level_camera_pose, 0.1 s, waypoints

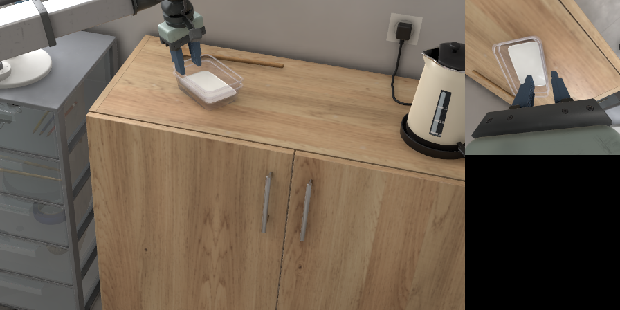R -64 912 1574, 16 98 12, -78 20 -59, 36. Camera 1017, 3 60 80, 100 -4 0
R484728644516598512422520441036

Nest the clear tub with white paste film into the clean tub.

R483715643515598511422519441085
